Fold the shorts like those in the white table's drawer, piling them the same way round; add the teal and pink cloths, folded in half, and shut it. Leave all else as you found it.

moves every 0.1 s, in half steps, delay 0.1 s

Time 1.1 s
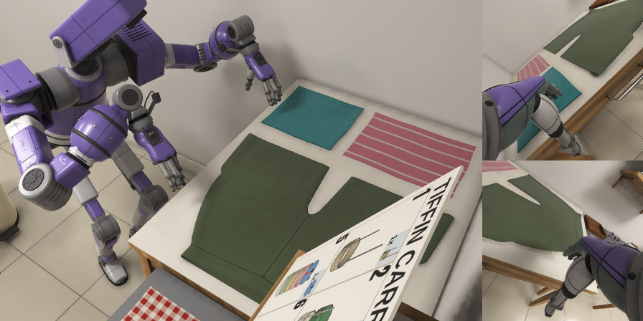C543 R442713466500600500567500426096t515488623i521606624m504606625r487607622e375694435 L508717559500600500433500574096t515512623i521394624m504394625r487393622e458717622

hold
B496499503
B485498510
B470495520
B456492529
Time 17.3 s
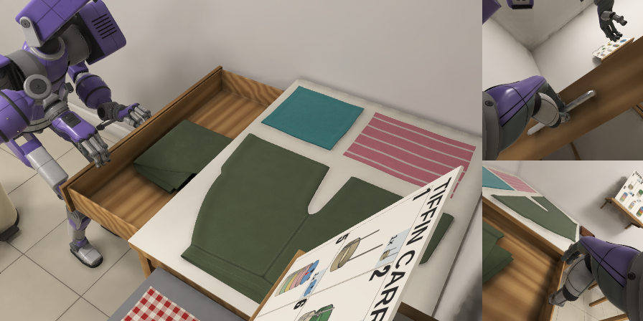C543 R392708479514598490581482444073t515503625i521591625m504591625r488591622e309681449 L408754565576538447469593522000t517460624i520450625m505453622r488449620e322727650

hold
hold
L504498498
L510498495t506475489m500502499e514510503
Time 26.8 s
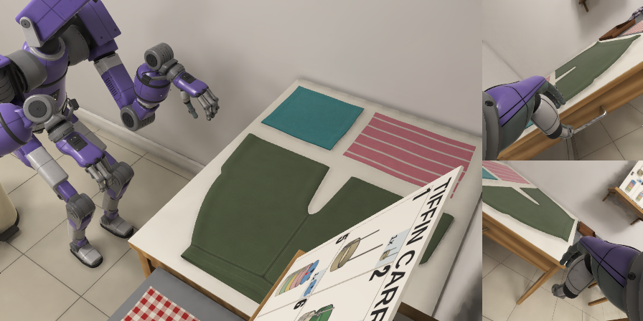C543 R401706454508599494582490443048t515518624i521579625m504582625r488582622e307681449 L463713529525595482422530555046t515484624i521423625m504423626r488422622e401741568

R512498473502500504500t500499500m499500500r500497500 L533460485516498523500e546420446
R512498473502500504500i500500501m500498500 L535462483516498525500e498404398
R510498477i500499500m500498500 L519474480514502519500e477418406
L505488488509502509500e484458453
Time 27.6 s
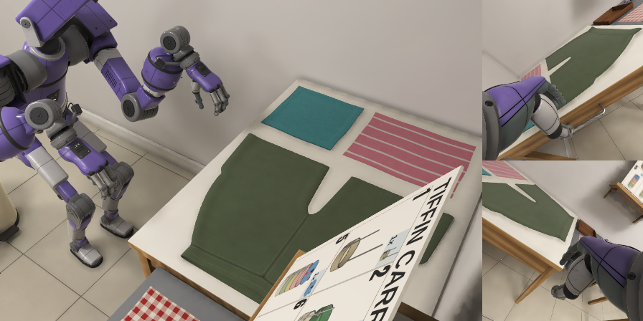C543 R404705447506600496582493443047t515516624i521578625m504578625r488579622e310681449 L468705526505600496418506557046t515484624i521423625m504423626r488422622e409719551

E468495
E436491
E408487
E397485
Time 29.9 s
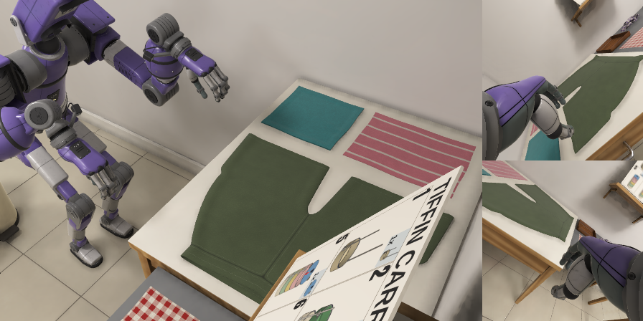C543 R404705447506600496582493443047t515516624i521578625m504578625r488579622e310681449 L472683510532594488431532565046t515484624i521423625m504423626r488422622e426710563

L503518469504510502500e560450578
L512540486505504511500e552448581
L522558507507496520500e544452584
L530564525506490525500e535454581
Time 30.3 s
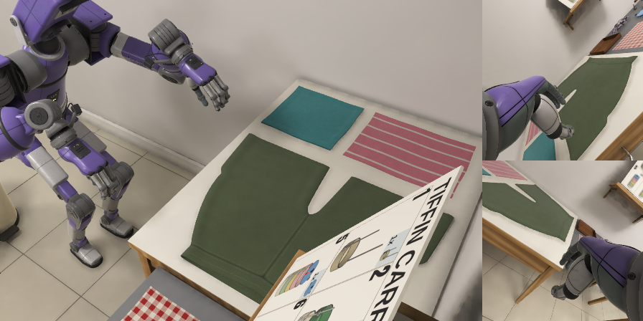C543 R404705447506600496582493443047t515516624i521578625m504578625r488579622e310681449 L473685503532594489436531570046t515484624i521423625m504423626r488422622e439700578

L533566540505484528500e528458578
L532558546502482528500e519466569
L532552546501482526500e514472558
L524538537499484520500e508480543
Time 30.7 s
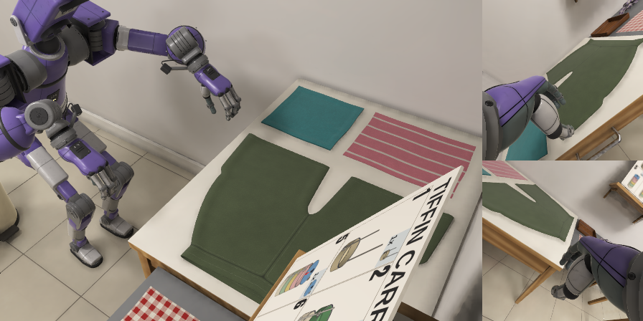C543 R404705447506600496582493443047t515516624i521578625m504578625r488579622e310681449 L478698510516599495425515564046t515484624i521423625m504423626r488422622e444691593

L517526527499488513500e505484531
L508510514e502492513
L501504504501498502500
L500502500
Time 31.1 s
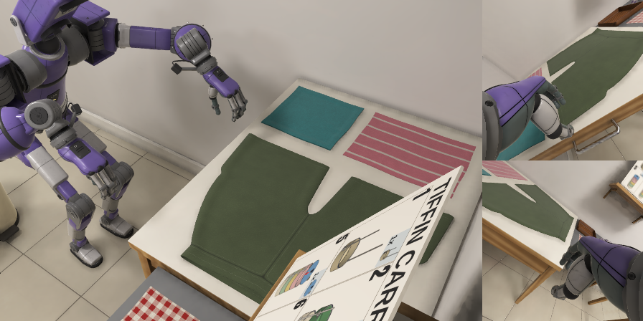C543 R404705447506600496582493443047t515516624i521578625m504578625r488579622e310681449 L482704516506600496418507557046t515484624i521423625m504423626r488422622e446688600

hold
hold
hold
R502502506504500499500
R505504514512502496500
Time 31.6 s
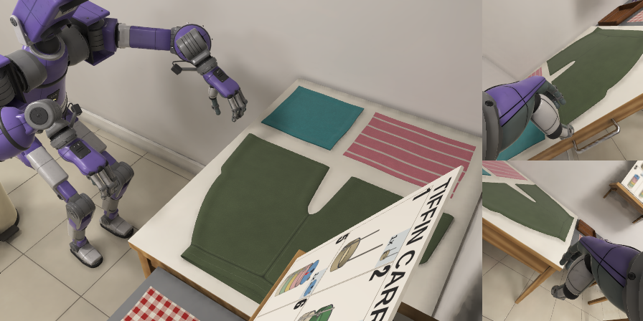C543 R404705447506600496582493443047t515516624i521578625m504578625r488579622e310681449 L482704516506600496418507557046t515484624i521423625m504423626r488422622e446688600

R510506525521502492500
R515508536531504488500e496500501
R518508546540506487500e493502500
R522506556550510484500e500506500
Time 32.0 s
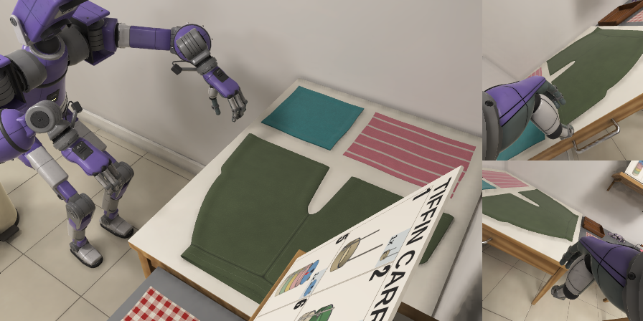C543 R407706454512598513580498440047t515516624i521578625m504578625r488579622e310682449 L482704516506600496418507557046t515484624i521423625m504423626r488422622e445688600

R522502563560512485500e500510500
R525492570570516485500e493510500
R526480575582520484500e496510501
R524470573590524486500e491514501
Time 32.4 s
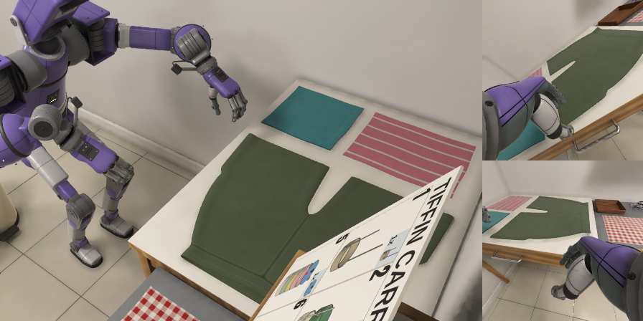C543 R412705469526581553575518436047t515516624i521578625m504578625r488579622e309683449 L482704516506600496418507557046t515484624i521423625m504423626r488422622e446688600

R526456565600530489500e491516501
R526440555610534493500e491516501
R526432538619534499500e491520501
R527424518627536504500e494518502
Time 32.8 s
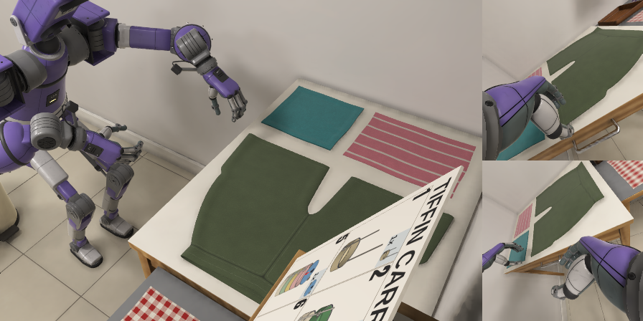C543 R418693483545526585564557449047t515516624i521578625m504578625r488579622e308686449 L482704516506600496418507557046t515484624i521423625m504423626r488422622e446688600

R529422492635540511500e490516502
R526428464641540516500e490518502
R525440438645538518500e490516502
R524456412654538521500
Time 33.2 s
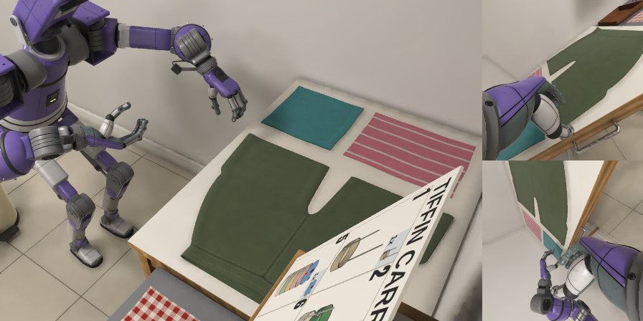C543 R424677481566462565552586498047t515516624i521578625m504578625r488578622e306689449 L482704516506600496418507557046t515484624i521423625m504423626r488422622e446688600

R522466396656538520500
R522462399653538512500
R518454414640534504500
R513456428633532497500
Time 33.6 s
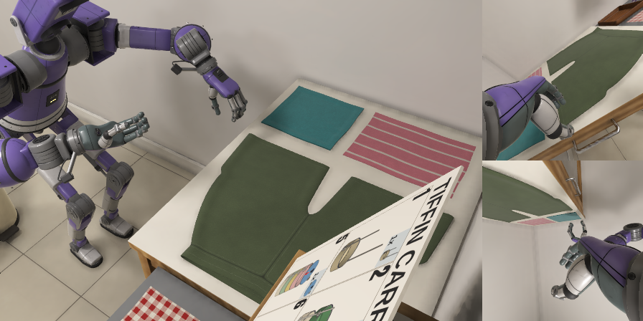C543 R430666456580445475553544572047t515516624i521578625m504578625r488578622e305692450 L482704516506600496418507557046t515484624i521423625m504423626r488422622e446688600

R507472437627530496500e523496498
R502494450621526495500e523494498
R497510461619526495500e523490498
R493526473613526497500e520490498
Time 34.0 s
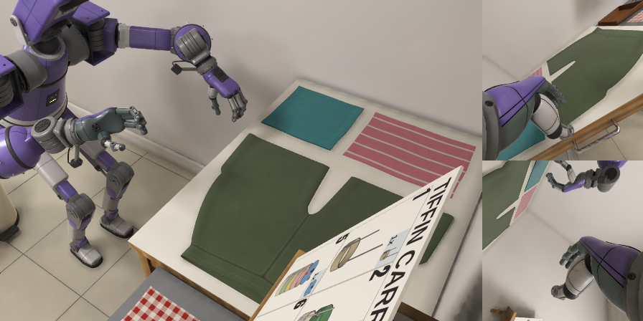C543 R431664441568491427569475568047t515516624i521578625m504578625r488578622e309691449 L482704516506600496418507557046t515484624i521423625m504423626r488422622e446688600

R489536484611526498500e522492499
R483546490602528499500e519494499
R478558489594532505500e520496501
R472570481585536514500
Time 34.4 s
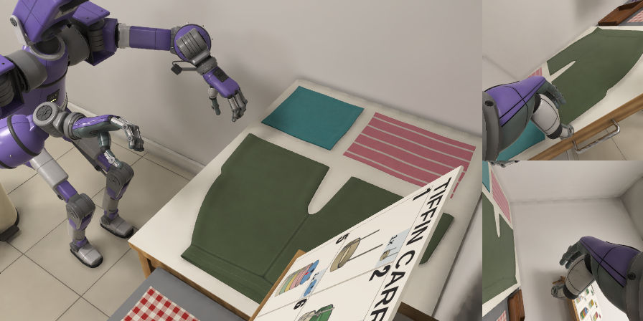C543 R428674438554548430577439518047t515516624i521578625m504578625r488578622e314689449 L482704516506600496418507557046t515484624i521423625m504423626r488422622e446688600

R467574481578534521500
R464576491570530524500
R461566500562526525500e516506501
R464560511556524524500e517514503
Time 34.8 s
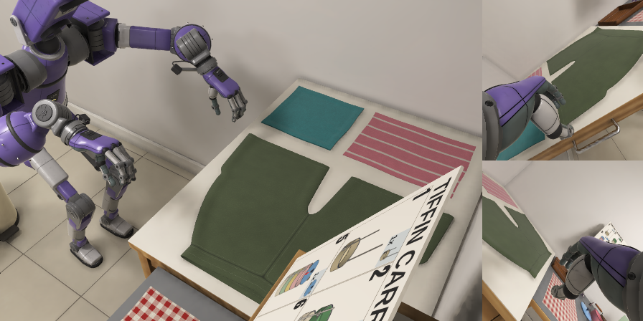C543 R420691436530585458583455468047t515516624i521578625m504578625r488578622e316689449 L482704516506600496418507557046t515484624i521423625m504423626r488422622e446688600

R467548516548518523500
R469538519539514521500
R472530520533510519500
R478522518525508514500
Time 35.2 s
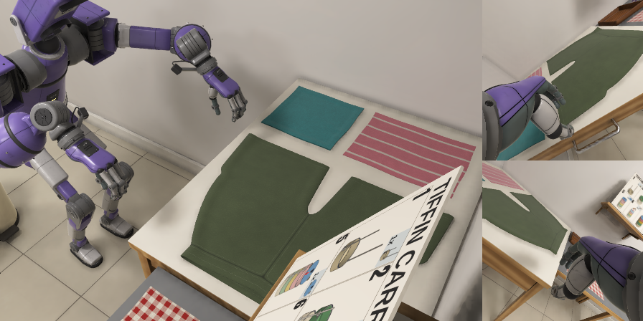C543 R413700440514597483583479449047t515516624i521578625m504578625r488578622e319691450 L482704516506600496418507557046t515484624i521423625m504423626r488422622e445688600

R485514513517506510500
R490508507509504506500
R497502502
hold
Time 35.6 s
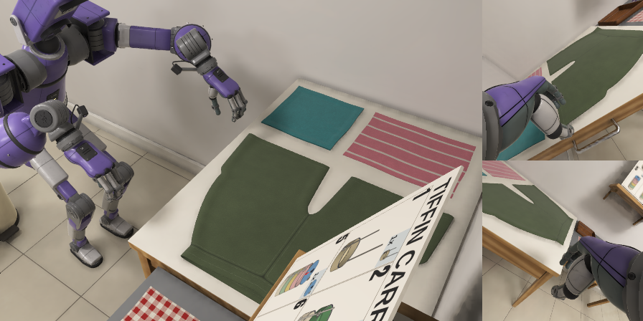C543 R409704444506600496582493443047t515516624i521578625m504578625r488578622e319691450 L482704516506600496418507557046t515484624i521423625m504423626r488422622e445688600

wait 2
B502500500
B507500500
B514501500
B523502500
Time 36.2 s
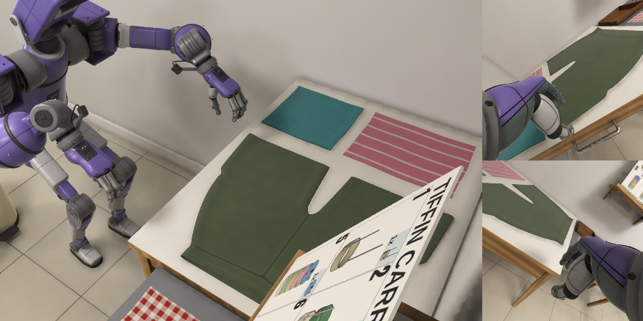C543 R410704443506600496582493443047t515516624i521578625m504578625r488578622e320691449 L482704516506600496418507557046t515484624i521423625m504423626r488422622e446688599

B531502500
B539502501
B546502501
B551503501
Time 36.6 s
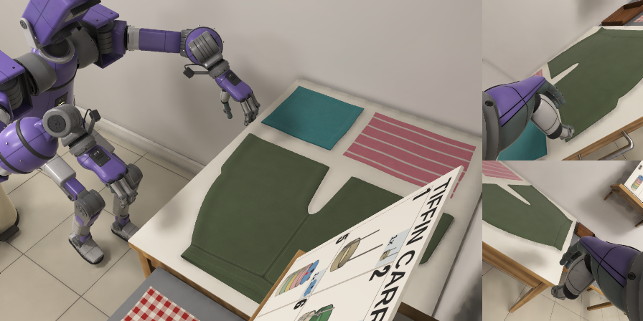C543 R418703438506600495582492443047t515516624i521578625m504578625r488578622e331691443 L491704511506600496418507557046t515484624i521423625m504423626r488422622e457688593

L500500500 B558504500
B563504500
B568504501
B569504501
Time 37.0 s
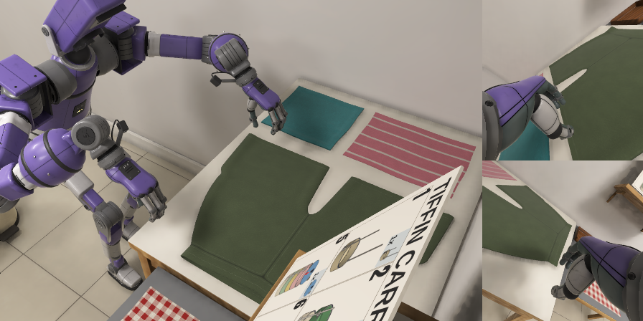C543 R437703427506600495582492443047t515516624i521578625m504578625r488578622e351691431 L509703500506600496418507557046t515484624i521423625m504423626r488422622e477688581

B573504501
B574504501
B575504501
B575505501
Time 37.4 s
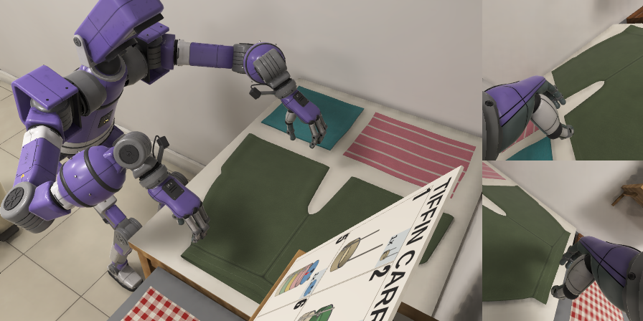C543 R466704409506600496582493443047t515516624i521578625m504578625r488578622e376691415 L538704482506600496418507557046t515484624i521423625m504423626r488422622e502688566

B572505501
B570504501
B568504501
B564503501
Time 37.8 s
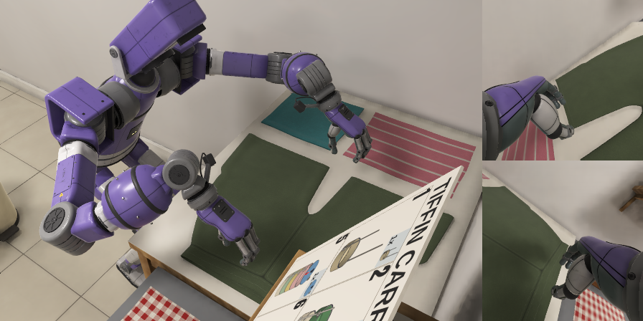C543 R493704394506600496582493443047t515516624i521578625m504578625r488578622e403691399 L564704467506600496418507556046t515484624i521423625m504423626r488422622e528688550

B559503500
B553503500
B547503500
B539503501
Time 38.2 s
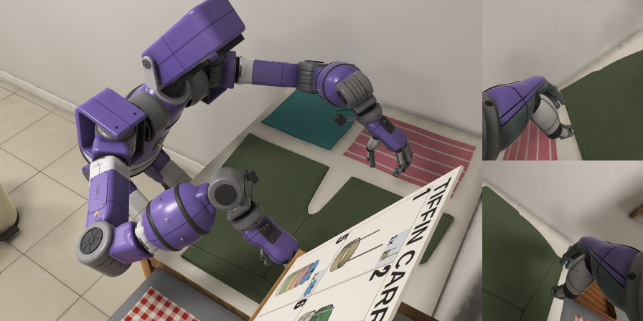C543 R512704382506600496582493443047t515516624i521578625m504578625r488578622e424691386 L584704455506600496418507556046t515484624i521423625m504423626r488422622e549688537

B532502501
B525501500
B517501500
B508501500
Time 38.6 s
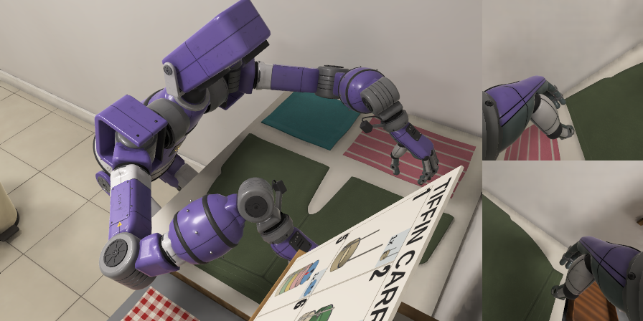C543 R526704374506600496582493444047t515516624i521578625m504578625r488578622e437691379 L597704448506600496418507556046t515484624i521423625m504423626r488422622e561688530

hold
hold
hold
hold
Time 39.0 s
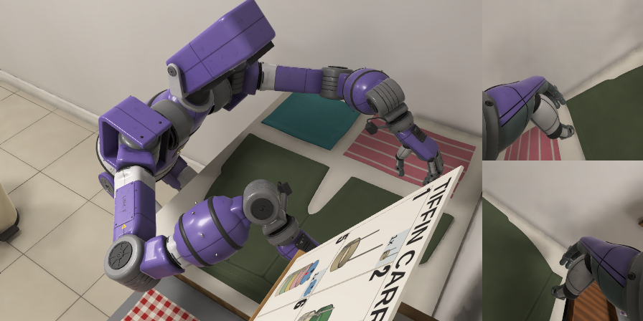C543 R528704373506600496582493444047t515516624i521578625m504578625r488578622e438691378 L600704446506600496418507556046t515484624i521423625m504423626r488422622e563688529

hold
hold
R508514490501500502500m500499500 L518512483501500502500
R515526480502500503500m500501500r500499500 L535524466502500503500t500499500i500501500
